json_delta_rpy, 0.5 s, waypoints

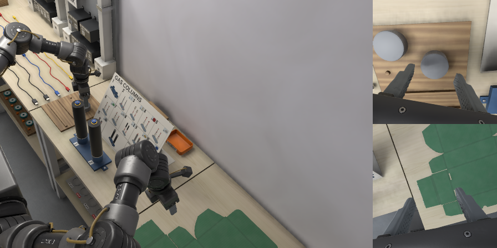R 486 -370 332, 26 0 -97, 0 -100 0, 70. L 559 439 72, 0 0 -100, -18 -98 0, 68. Camera 117 -787 1255, 48 51 -72, 80 -58 13

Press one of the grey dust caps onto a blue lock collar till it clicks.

{"right": {"position": {"x": 0.3, "y": 0.2, "z": 0.1}}, "left": {"position": {"x": 0.7, "y": 0.6, "z": -37.4}}}
